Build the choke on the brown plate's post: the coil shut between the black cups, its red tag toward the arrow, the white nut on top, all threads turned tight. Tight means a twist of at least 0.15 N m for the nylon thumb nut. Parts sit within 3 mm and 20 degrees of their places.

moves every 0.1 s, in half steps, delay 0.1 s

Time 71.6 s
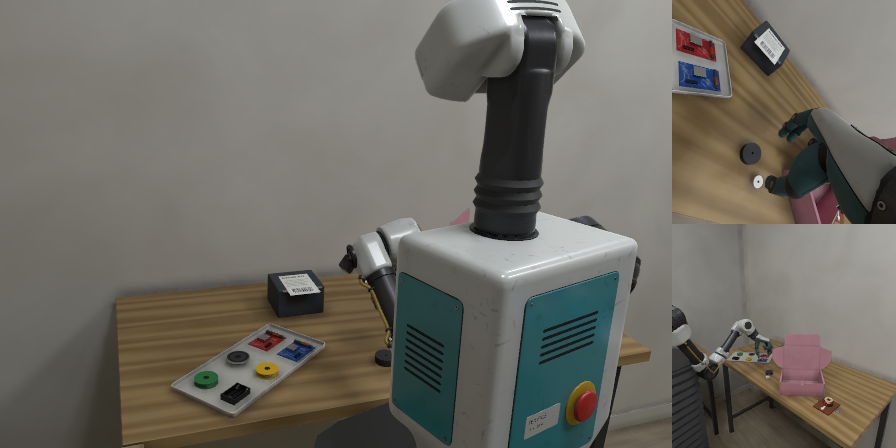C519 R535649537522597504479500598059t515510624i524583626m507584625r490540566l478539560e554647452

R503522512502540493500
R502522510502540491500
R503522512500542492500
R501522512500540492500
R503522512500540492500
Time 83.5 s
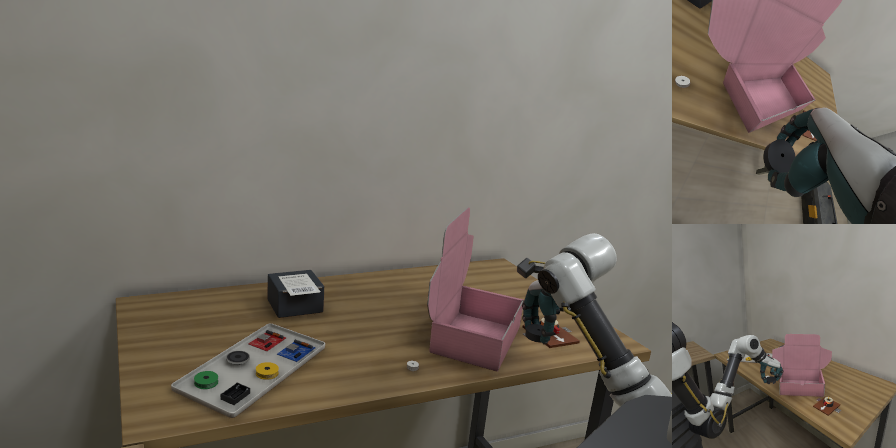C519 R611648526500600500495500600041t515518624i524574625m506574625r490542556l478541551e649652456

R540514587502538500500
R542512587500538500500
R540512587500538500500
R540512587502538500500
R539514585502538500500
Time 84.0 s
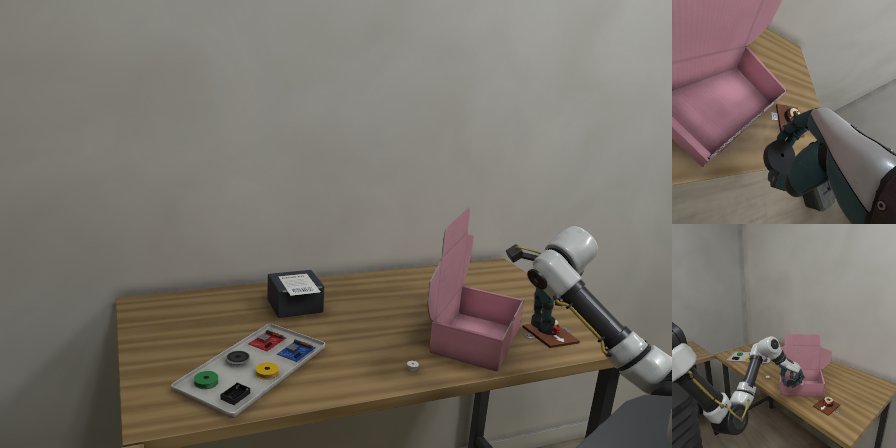C519 R621653548500600499528501596041t515518624i524574625m506574625r490542556l478541551e657645472

R541514585502538500500
R542514587502538500500
R542512587502536500500
R539512585502536500500
R538512581502536500500
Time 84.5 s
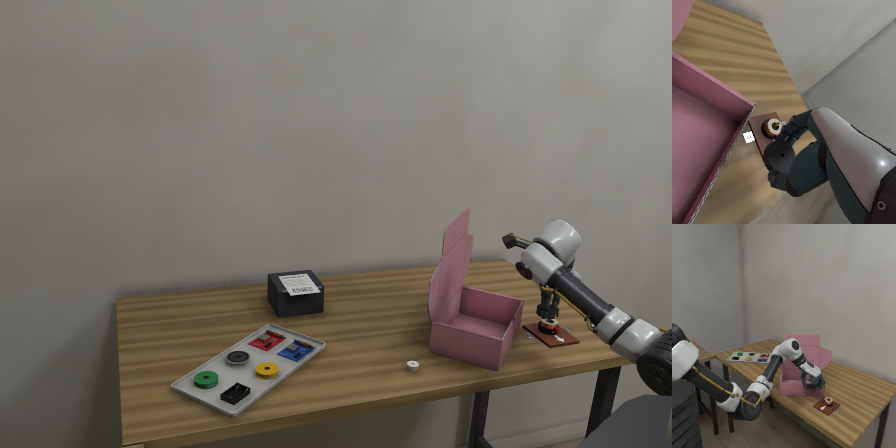C519 R632657570500600500557500582041t515518624i524574625m506574625r490542556l478541551e653636484

R534510574502534500500
R526506557502526500500
R515502536502516500500
R508500515
hold
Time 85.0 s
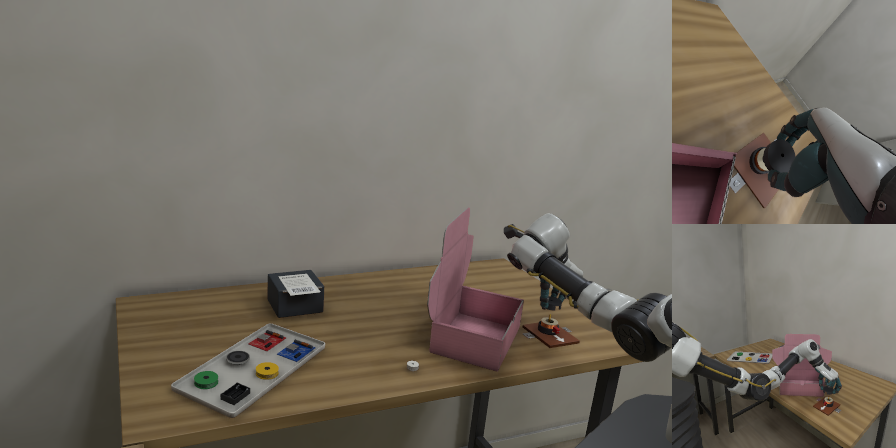C519 R638660585500600500574500568041t515518624i524574625m506574625r490542556l478541551e646626493

R500496498500500498500
hold
Rt500517497r499501500
hold
hold
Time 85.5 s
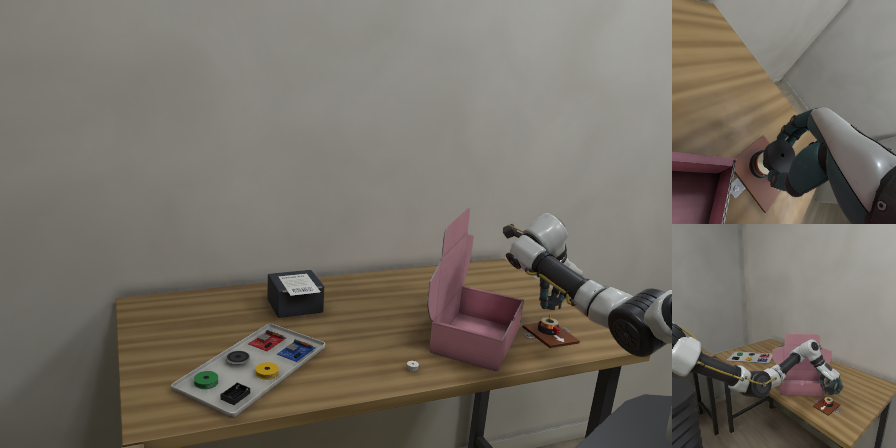C519 R639660586501600500574500568041t514518624i524574625m506574625r490543556l478541551e645626493

hold
R503494495
hold
hold
hold
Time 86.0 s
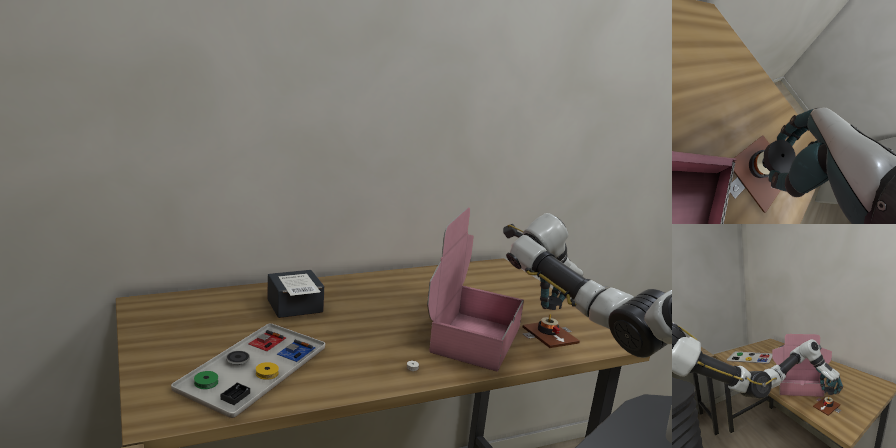C519 R639660586500600500574500568041t513518624i524574625m506574625r489543556l478541551e646626493

R500500498
R501506496
R501512494t503517497
R502514493500502502500
R501514496
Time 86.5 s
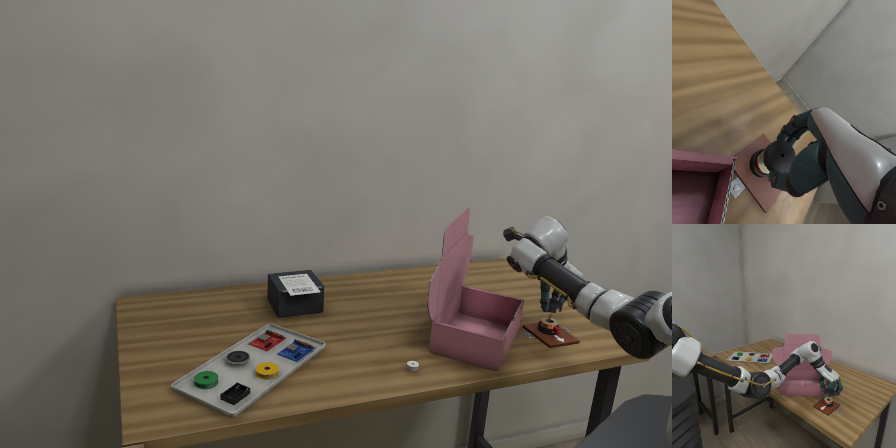C519 R639663585500600500574500567041t514518624i524574625m506574625r489543556l478541551e646627492

R501510498
R500506498
R499502496
R499500496
hold
